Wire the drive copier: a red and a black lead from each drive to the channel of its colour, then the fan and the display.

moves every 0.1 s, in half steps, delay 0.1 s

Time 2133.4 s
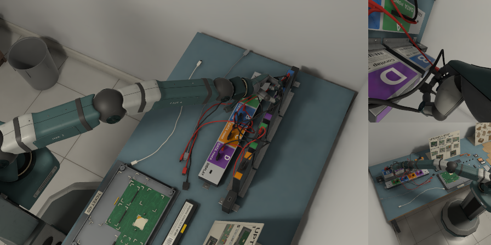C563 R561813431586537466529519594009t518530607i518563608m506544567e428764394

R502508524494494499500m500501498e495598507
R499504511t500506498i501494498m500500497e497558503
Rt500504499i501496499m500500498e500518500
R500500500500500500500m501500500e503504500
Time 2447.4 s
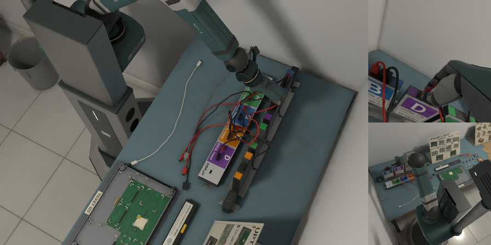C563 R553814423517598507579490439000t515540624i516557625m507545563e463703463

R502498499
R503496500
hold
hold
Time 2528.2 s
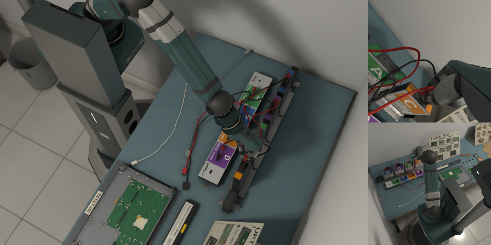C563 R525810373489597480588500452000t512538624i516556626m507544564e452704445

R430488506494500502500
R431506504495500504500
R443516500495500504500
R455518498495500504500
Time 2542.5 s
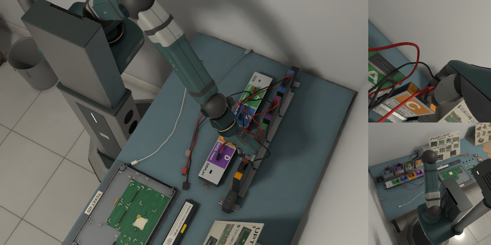C563 R525813372498598481583491444000t512539624i516556625m507545563e454707443

R497504500503506497500i502488496
R497504497507510496500
R497504497507510496500
R499504496507508496500
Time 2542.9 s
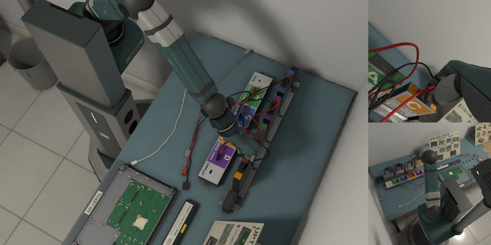C563 R525813372499599484580491441000t512539624i516556626m507545563e453707443

R499504498502504499500
R501506502498498501500
R501506502497496503500
R501506502
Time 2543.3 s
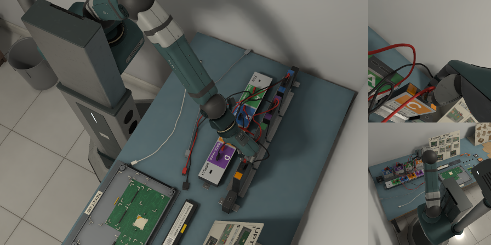C563 R525813372499599485579491440000t512539624i516556626m507545563e454707443

R498506501
hold
hold
hold
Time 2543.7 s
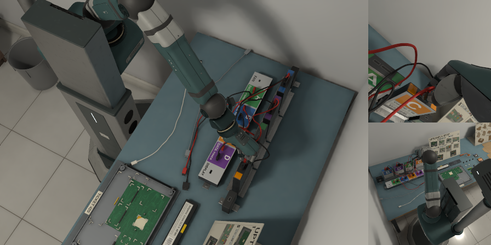C563 R525813372499599484580491441000t512539624i516556626m507545563e453707443

R500506500498498501500t504515495i502486494
Ri503485494
R501506502
R501508502t505515495
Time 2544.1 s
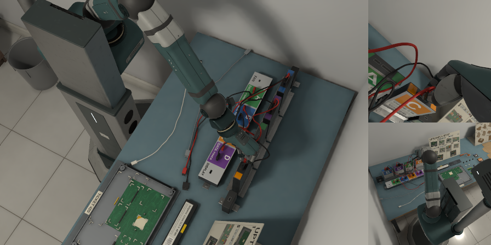C563 R525813372499599483581491441000t512539624i517556625m507545563e454707443

R500508500504504499500
R497508500507508496500
R497508497507510496500
R497508497506508498500
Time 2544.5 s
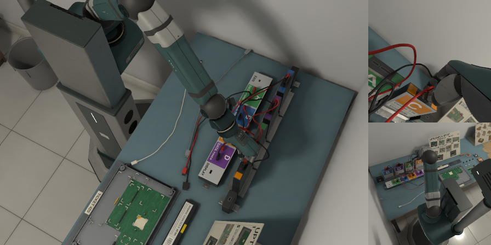C563 R525813372500599486578491438000t512540624i518556625m507545563e453707442

R500508500503502500500
R501510502500498503500
hold
R500510503498498501500
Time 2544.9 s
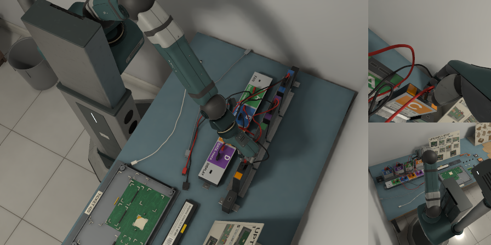C563 R525813372500599487578492438000t512540624i518556625m507545563e454707442

hold
hold
hold
R500504500
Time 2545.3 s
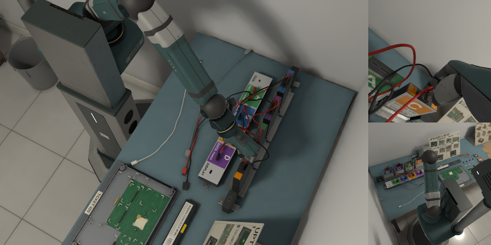C563 R525814372500599486578491438000t512540624i518556625m507545563e454707442

R500498500
R499498498
R496498498
hold
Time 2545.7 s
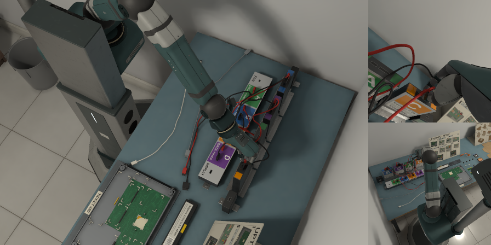C563 R525813371500599486578492438000t512539624i518556625m507545563e453707443

hold
hold
R500502500
R501504502
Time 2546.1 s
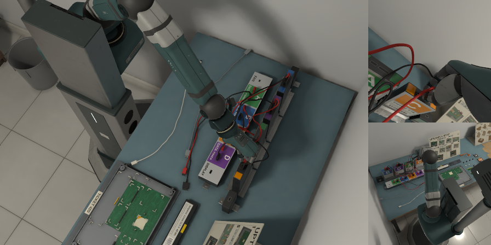C563 R525813371500599486578492438000t512539624i518556625m507545563e453707443

hold
hold
hold
R498504501
R497504500
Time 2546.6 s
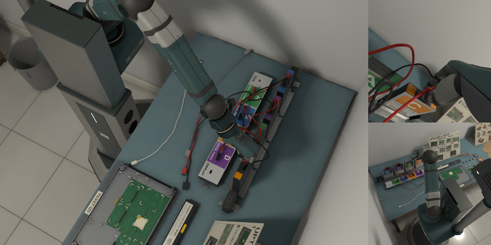C563 R525813372500599486578491438000t512540624i518556625m507545563e453707443

R499504498
R500506500
hold
hold
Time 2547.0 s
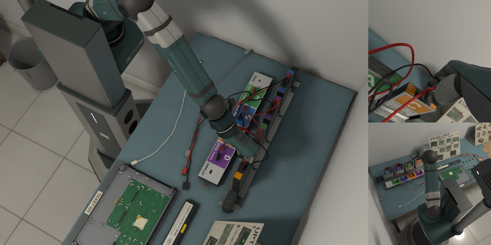C563 R525813371500599486578491438000t512540624i518556625m507545563e453707442

hold
hold
R500502500
R500498500
R500498503
